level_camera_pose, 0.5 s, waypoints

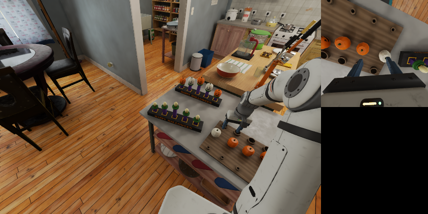R 409 603 428, -2 100 1, -96 -2 29, 69. Base. Camera 745, 0 71 71, 100 0 0
R602651357498600501404498529069 B500500500

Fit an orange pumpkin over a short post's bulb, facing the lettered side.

R629661337500600500402500521069
